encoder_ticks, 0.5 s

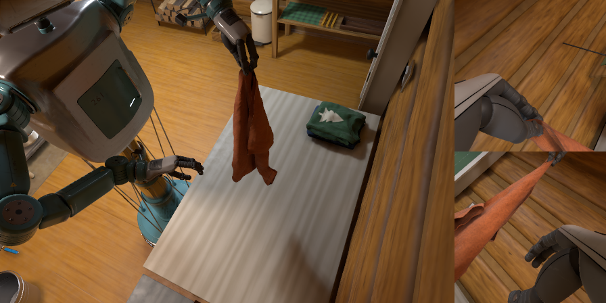R joints 80 46 -124 124 -37 -62 117, 456 -95 427, 63 30 -72, 64 32 70, 50, tips 16 14 124, 21 79 126, 4 79 125. L joints 149 18 -147 92 120 -15 31, 571 90 722, 33 -16 -93, -83 42 -37, 0, tips 14 -39 125, 21 -50 125, 4 -47 126. Torso joints 592. Base. Camera 834 -414 1223, -33 45 -83, 89 44 -11
2961,2568,642,3462,1628,1344,3376,50,16,14,124,21,79,126,4,79,125,3746,2254,379,3099,3410,1881,2399,0,14,-39,125,21,-50,125,4,-47,126,592,0,0,2048

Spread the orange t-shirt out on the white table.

2926,2552,632,3447,1574,1334,3399,50,15,14,124,21,79,126,4,80,125,3747,2241,380,3101,3324,1880,2508,0,20,-76,105,18,-24,111,5,-34,118,592,0,0,2048
